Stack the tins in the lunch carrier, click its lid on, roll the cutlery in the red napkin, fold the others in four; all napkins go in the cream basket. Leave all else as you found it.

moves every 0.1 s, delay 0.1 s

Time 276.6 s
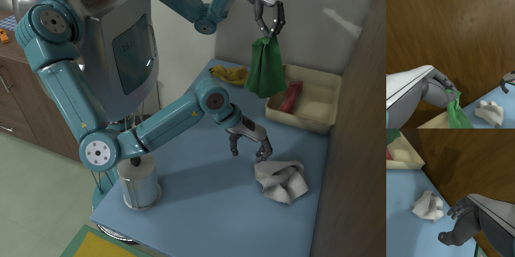C544 R534653384500600500599500484047t515516624i521578625m504578625e446632368 L553602459505582443417535544000t516455622i521443625m504446623e511628539

L499479511497497501500
L499488507498498501500
L500494503
hold
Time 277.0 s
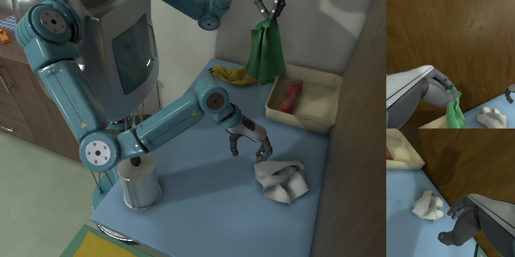C544 R534653384500600500599500484047t515516624i521578625m504578625e446632368 L552593464507579439415536537000t516455622i521443625m504446623e514625540

hold
hold
hold
hold
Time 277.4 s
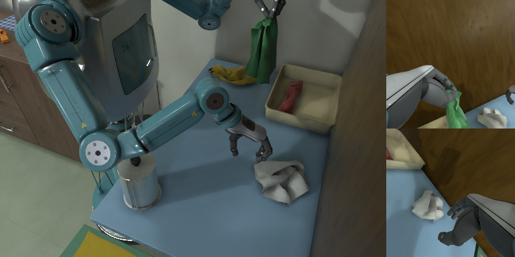C544 R534653384500600500599500484047t515516624i521578625m504578625e446632368 L552592464507579439414536537000t516455622i521443625m504446623e514625540

hold
B500500497
B500500486
B500500469
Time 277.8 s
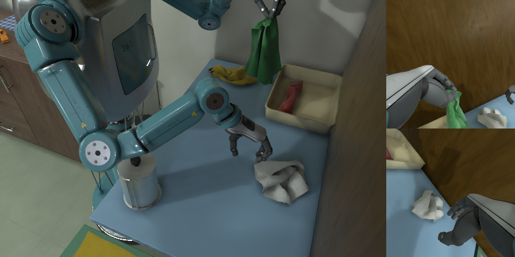C544 R534653383500600500599500483047t515516624i521578625m504578625e444632367 L552592463507579439415536537000t516455622i521443625m504446623e515625538

B500500453
B500500442
B500500437
B500500439
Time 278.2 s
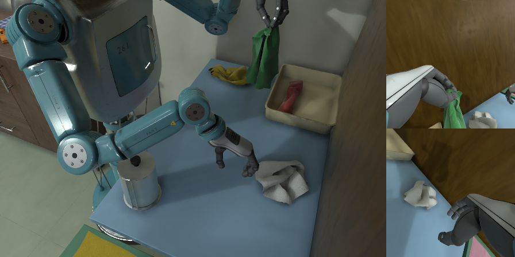C544 R522653370500600500596500471047t515516624i521578625m504578625e432632366 L550592447499579438420536548000t516455622i521443625m504446623e522625527

B500500447
B500500460
B500500478
hold
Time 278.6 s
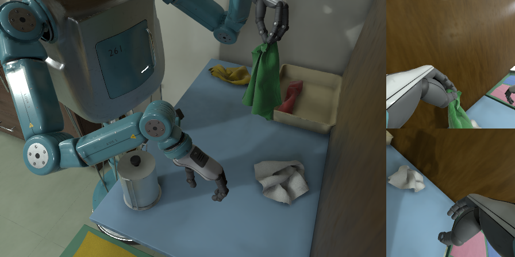C544 R503653355500600500590500456047t515516624i521578625m504578625e414632365 L544592426489579439429536560000t516455622i521443625m504446623e530625510

hold
B500500500
hold
hold
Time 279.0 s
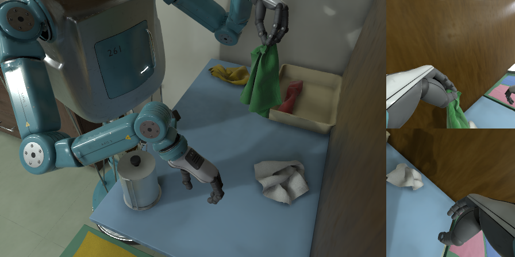C544 R502653354500600500589500455047t515516624i521578625m504578625e413632366 L544592425488579439430536561000t516455622i521443625m504446623e531625509

hold
hold
hold
hold
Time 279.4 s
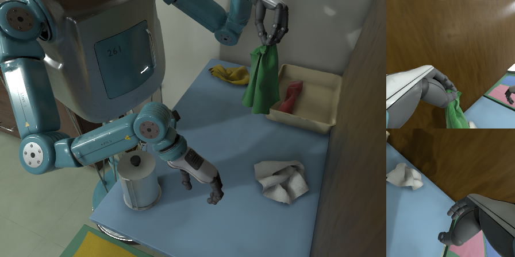C544 R502653354500600500589500455047t515516624i521578625m504578625e413632366 L544592425488579439430536561000t516455622i521443625m504446623e531625509

hold
hold
hold
hold
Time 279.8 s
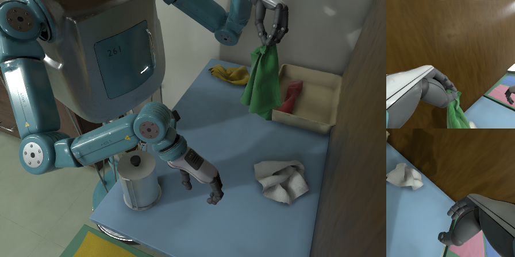C544 R502653354500600500589500455047t515516624i521578625m504578625e413632366 L544592425488579439430536561000t516455622i521443625m504446623e531625509

hold
hold
hold
hold
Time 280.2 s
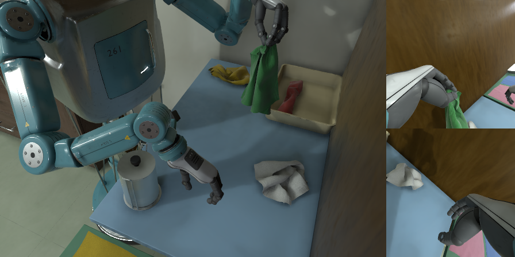C544 R502653354500600500589500455047t515516624i521578625m504578625e413632366 L544592425488579439430536561000t516455622i521443625m504446623e531625509

hold
hold
hold
hold
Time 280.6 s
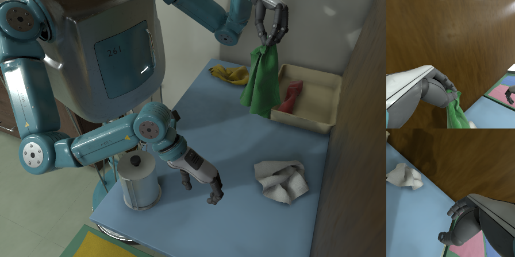C544 R502653354500600500589500455047t515516624i521578625m504578625e413632366 L544592425488579439430536561000t516455622i521443625m504446623e531625509

hold
hold
hold
hold
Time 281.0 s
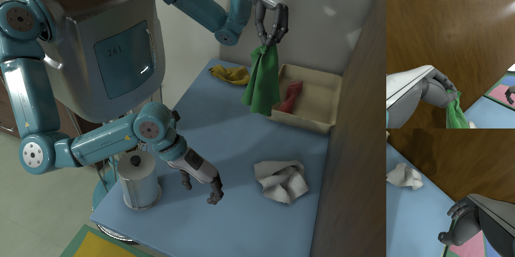C544 R502653354500600500589500455047t515516624i521578625m504578625e413632366 L544592425488579439430536561000t516455622i521443625m504446623e531625509

hold
hold
hold
hold
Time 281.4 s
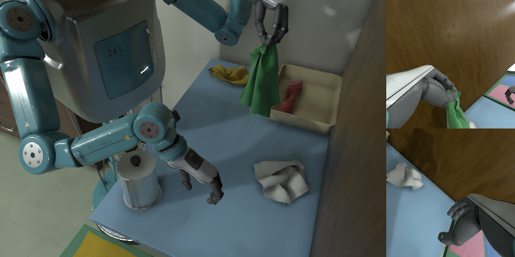C544 R502653354500600500589500455047t515516624i521578625m504578625e413632366 L544592425488579439430536561000t516455622i521443625m504446623e531625509

hold
hold
hold
hold
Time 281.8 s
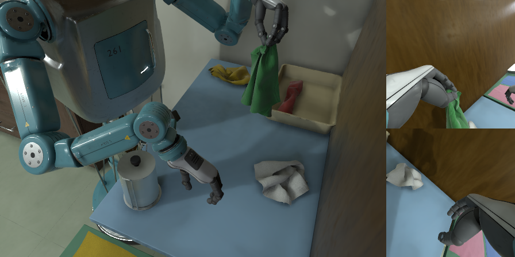C544 R502653354500600500589500455047t515516624i521578625m504578625e413632366 L544592425488579439430536561000t516455622i521443625m504446623e531625509

hold
hold
hold
hold
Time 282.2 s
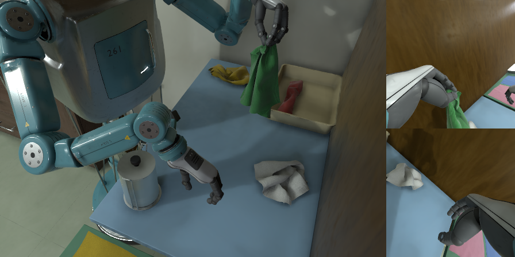C544 R502653354500600500589500455047t515516624i521578625m504578625e413632366 L544592425488579439430536561000t516455622i521443625m504446623e531625509

hold
hold
hold
R500499502501500499500
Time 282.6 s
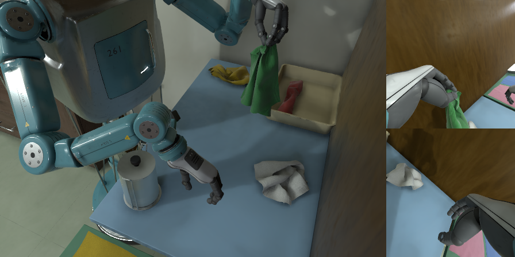C544 R502653354500600500589500455047t515516624i521578625m504578625e413632366 L544592425488579439430536561000t516455622i521443625m504446623e531625509

R500499505503500497500t500499500i500501500m500501500
R500498509506500495500
R500497513509500493500t500498500i500502500m500502500
R500496516511500492500
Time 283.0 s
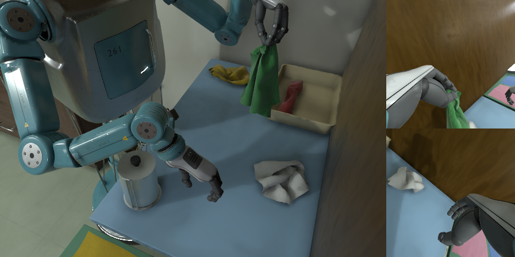C544 R502652357505600506589498455048t515516624i521578625m504579625e411634367 L544592425488579439430536561000t516455622i521443625m504446623e531625509

R500496518512500491500t500497500i500502500m500502500
R500496519513500490500t500498500
R500497519513500490500t500498500i500502500m500502500
R501497519513500490500
